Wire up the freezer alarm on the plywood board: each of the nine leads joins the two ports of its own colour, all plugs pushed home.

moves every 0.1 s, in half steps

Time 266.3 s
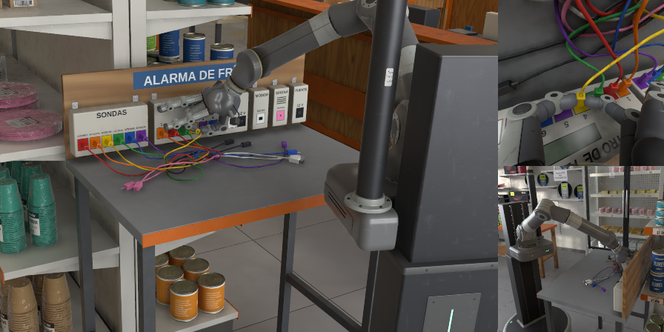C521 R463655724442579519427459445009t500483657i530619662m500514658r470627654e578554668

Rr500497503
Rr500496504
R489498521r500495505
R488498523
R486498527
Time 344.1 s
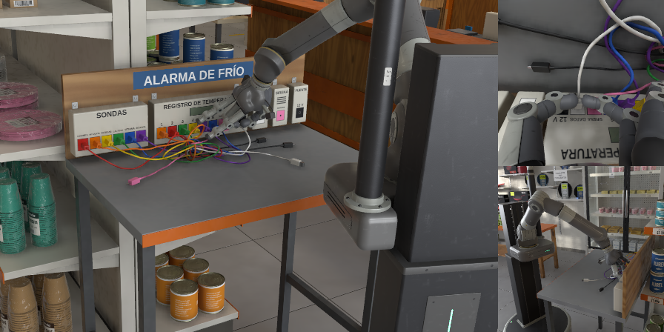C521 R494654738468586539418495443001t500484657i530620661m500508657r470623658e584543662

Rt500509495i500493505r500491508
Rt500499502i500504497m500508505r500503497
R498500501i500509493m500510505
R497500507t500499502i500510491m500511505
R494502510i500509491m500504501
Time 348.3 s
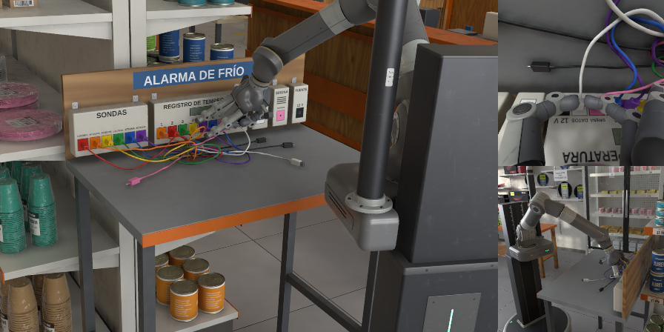C521 R493655739469587538417495445008t500484652i530622659m500516657r470625656e583545663

R476492533t500484508i500504496m500511503
R479492531t500484509m500511504
R482492529t500484510i500503497m500511505
R486492527501496502500t500484511m500510505
R491492524499496503500t500484511m500509505
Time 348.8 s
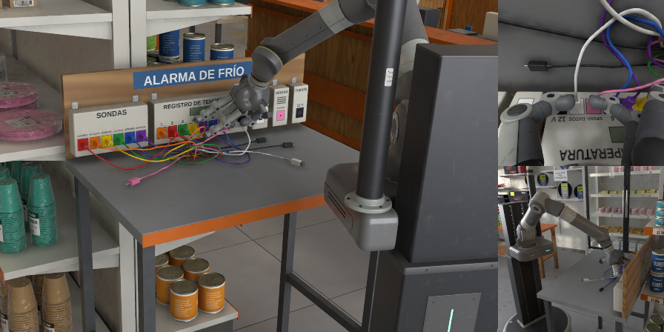C521 R492654738468587538417494445021t500478654i530621660m500523658r470625657e583545663

R497492518496496505500t500484511i500503497m500507505
R501492509493498509500
R516494479490500511500t500503499m500500501
R523480468491500512500t500510495i500503497m500498501
R525468464492506510500t500511495m500495498
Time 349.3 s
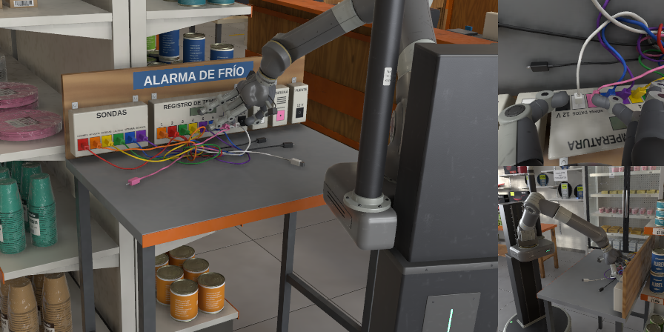C521 R495650737460585534418483446035t500469661i530620661m500528663r470625657e593544663

R531466463493516509500i500503497m500494498
R533466462496532505500i500503497e496436442
R540474465497546499500i500503497m500497499
R537482469500552496500i500507494
R536488474501554495500
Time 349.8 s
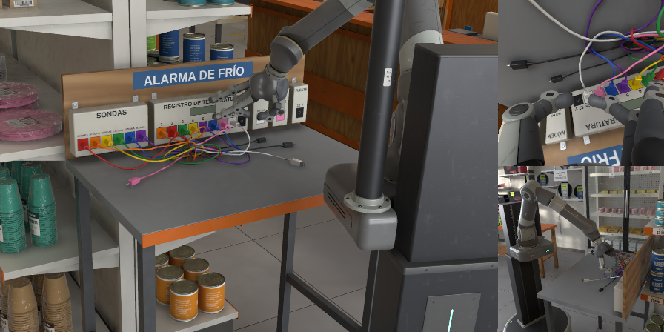C521 R505643727470585543405479476022t500476658i530618663m500522661r470625657e587527645

R536492479500558493500i500507493
R543494479499568491500i500503497
R548494479500578488500i500502498e441494475
R545498482498584489500i500503498
R541504490496586489500i500504496
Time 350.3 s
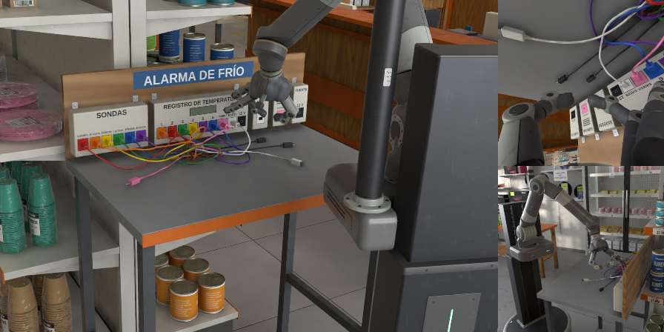C521 R518641721509586550410485542022t500476658i530623659m500521660r470625657e571522635

R533510501494584490500i500502498
R525512511494582490500
R517514520493576492500
R508516525492566495500
R506514522495550496500
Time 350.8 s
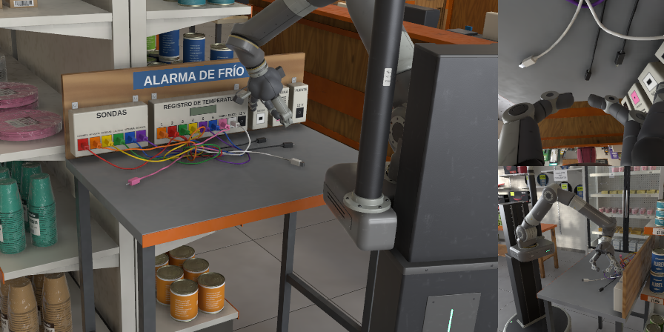C521 R525644725544587523463494593022t500476658i530625656m500521660r470625657e556536647

R503510517496532498500
R501504509499514498500
hold
hold
R500498500500500500500
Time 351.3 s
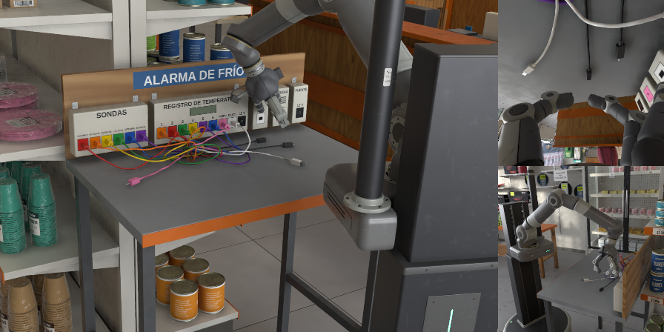C521 R526645727548587515477496597022t500476658i530625657m500521660r470625657e553542651

hold
hold
R503510505500496500500
R507524512500494500500
R511540519500490500500
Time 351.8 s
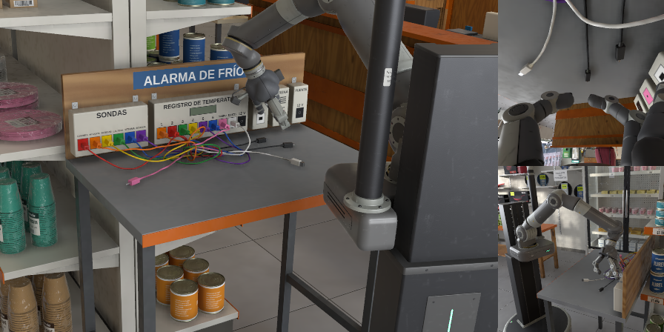C521 R526648728547587516475496597022t500476658i530625657m500521660r470625657e553543652

R514550524500486500500
R514554524500486500500e509522523
R512552523500488500500e507524524
R506556522i500504496e497534523
R501560521
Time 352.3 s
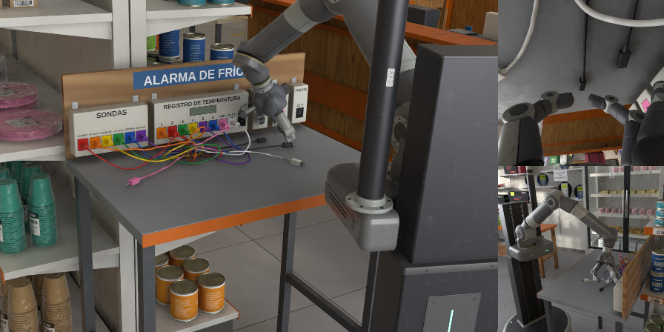C521 R530658731541587527465488593022t500476658i530622659m500521660r470625657e557544654

R498560520483498487500i500504496
R491558524i500502499
R488558526
R490562522i500502499
R492564521i500501499
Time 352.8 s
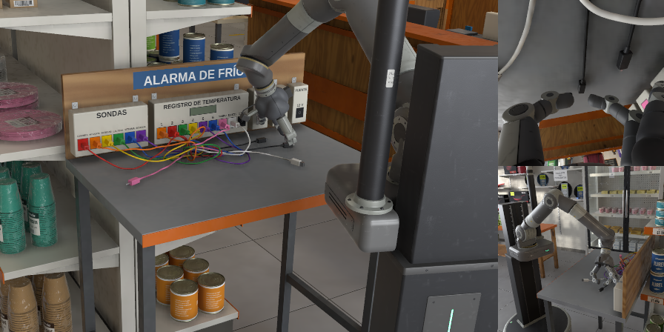C521 R530659732539587530464484592022t500476658i530622660m500521660r470625657e558543654

Ri500505495
Ri500505495
Ri500507494
Ri500508493
R495562515
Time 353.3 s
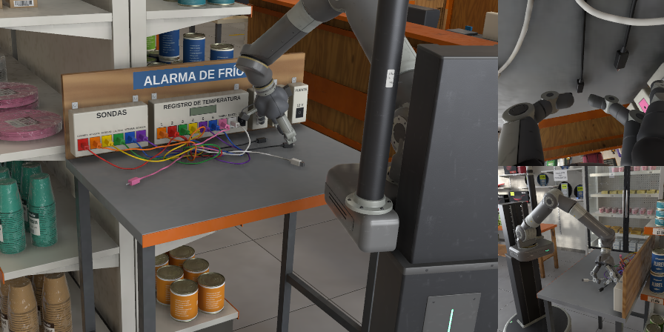C521 R530658732539587531463484592022t500476658i530620661m500521660r470625657e558542654

R495550515i500509491
R495536515476504484500i500510491
R495520515i500510490
R492502518i500507493
R492486521i500505495
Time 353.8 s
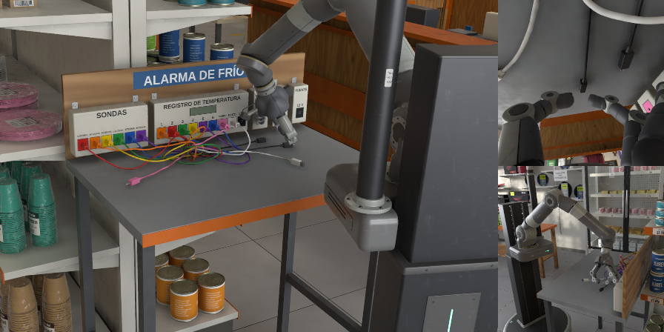C521 R530658732539588528464487592022t500476658i530622659m500521660r470625657e558542653

R502486508
R510490497
R511492491i500511490
R509494488
Ri500503497
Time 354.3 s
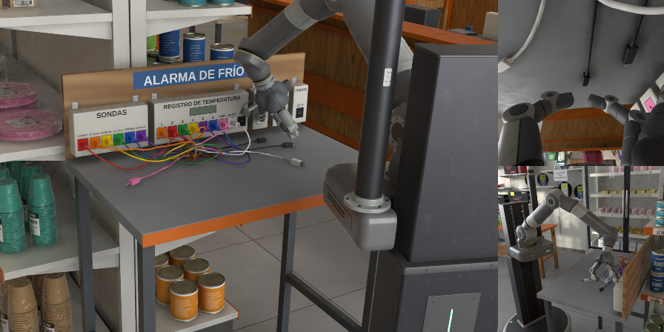C521 R532655730545587522463495593022t500476658i530631651m500521660r470625657e557542653

Ri500497503
R500500500i500494506
hold
R502502499500502500500
R500510500500514500500
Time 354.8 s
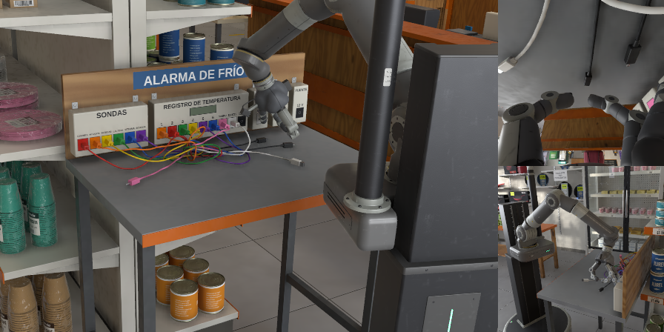C521 R532655730545587521465496593022t500476658i530626656m500521660r470625657e556543653

R498518501499526498500i500499501
R498528504499532498500
R497534507500534500500
R495532508500522500500
R494526510
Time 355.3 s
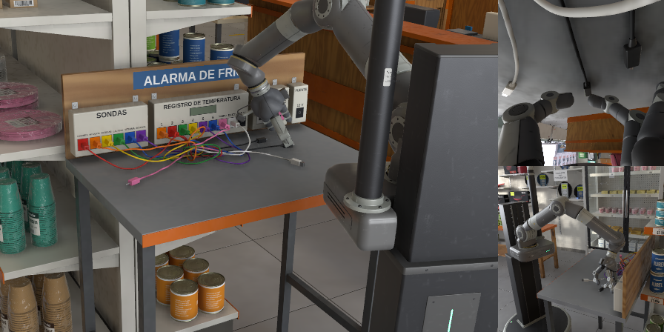C521 R531662731550586508490497599022t500476658i530625657m500521660r470625657e551554659

R496522509
R497522507500500500500
R498514504m500501500
R498508501
hold
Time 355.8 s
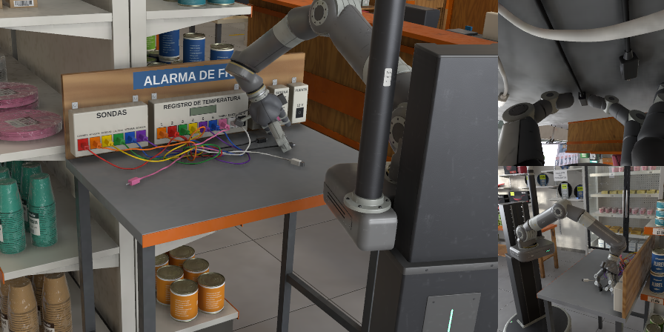C521 R530666732550586508491496600022t500476658i530626655m500521660r470625657e550557660

Ri500498502
hold
hold
Rt500505500m500495500
hold
Rm500495500
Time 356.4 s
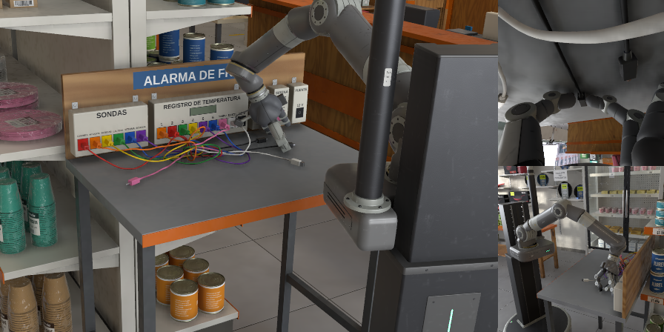C521 R530666733550586509491495599014t500480658i530626655m500518660r470625657e550557660

Rt500504500m500495500
Rm500495500
Rt500499499m500499499
Rt500507495i500496503m500487492r500496503
Rt500515489i500493506m500475482r500493506
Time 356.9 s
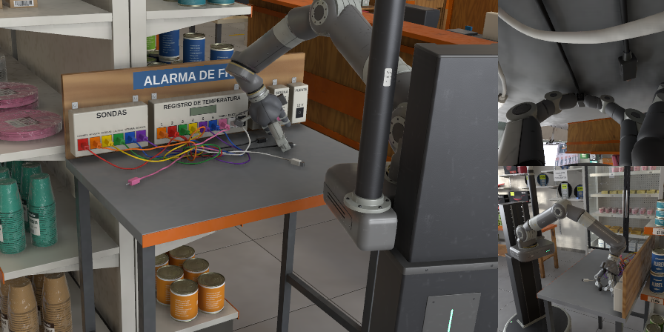C521 R530666733550586509491495599008t500482657i530626656m500514659r470622659e550557660

Rt500521486i500492507m500468476r500493506
R501504497r500492506
Rt500521488m500468477r500492506
Rr500492505
Rm500467476r500492505
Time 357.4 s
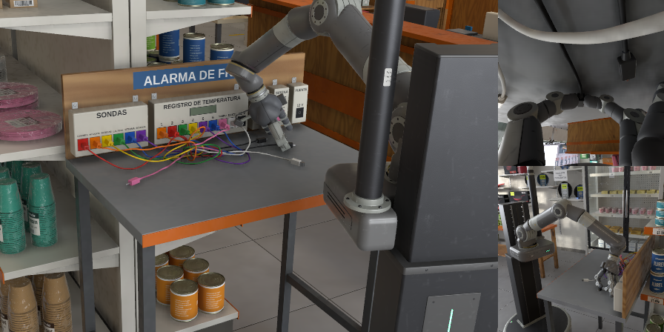C521 R530666733549586509491495599006t500484656i530625657m500514659r470610668e550557660

Rm500467475r500492505
Rr500492505
Rr500492505
Rr500491504
Ri500500501r500517489
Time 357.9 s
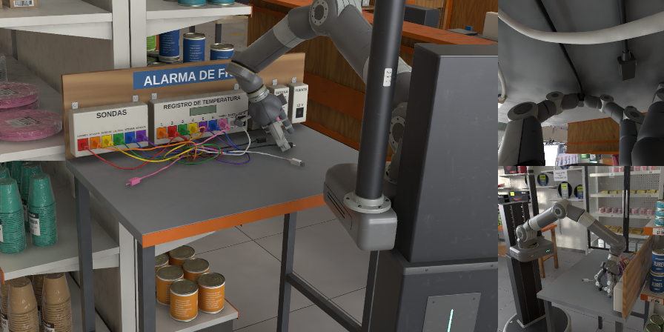C521 R530666733549586509491495599006t500484657i530625656m500514659r470599674e550557660

Rr500521486
Ri500499501r500520486
Ri500505496r500513490
Ri500507493
Ri500504495
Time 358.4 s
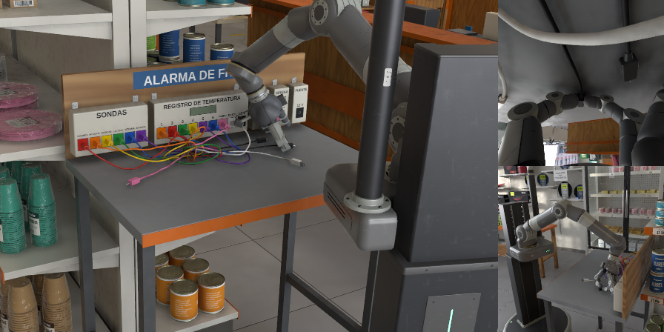C521 R530667733550586509491495599006t500484656i530629652m500514659r470625656e550557660

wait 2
Ri500496504
Ri500498502
Ri500499501
Ri500501499
Ri500502498
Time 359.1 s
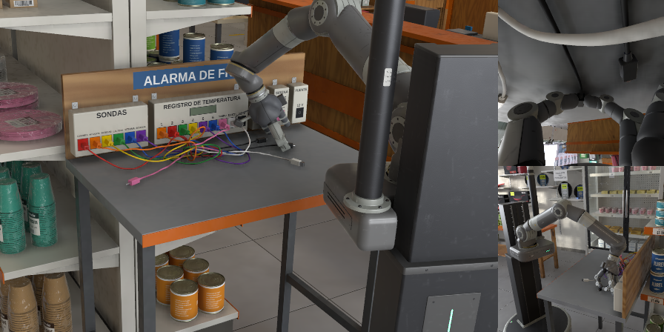C521 R530667733550586509491495599006t500484657i530628653m500514659r470626656e550557660

R502500496i500503497
R504496495
R505486492498498501500i500494506e513486499
R506472487500494500500
R507458480503484501500i500495505
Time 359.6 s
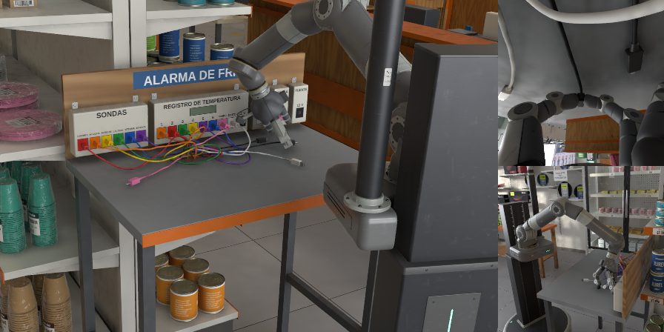C521 R531662730549586510487496599006t500484657i530625657m500514659r470626656e552554659

R503448473504468502500i500499501
R500442472507452503500
R495444473509438504500
R490450476509426507500
R485460479508422509500
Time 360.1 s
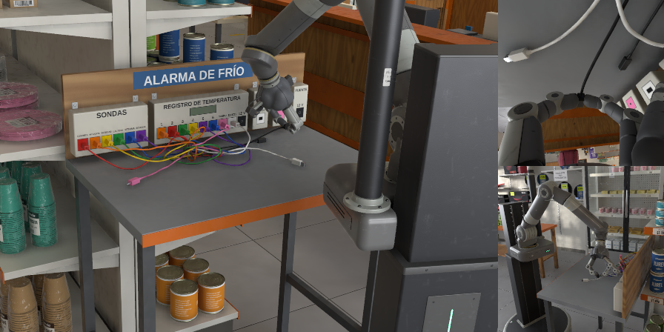C521 R529648724530586541435487575006t500484657i530625657m500514659r470626656e563530643

R481474483506420510500e566440447
R474488492504418511500e564458462
R473498497504422514500e558474477
R472504500503430512500e555488495
R473508505500436512500
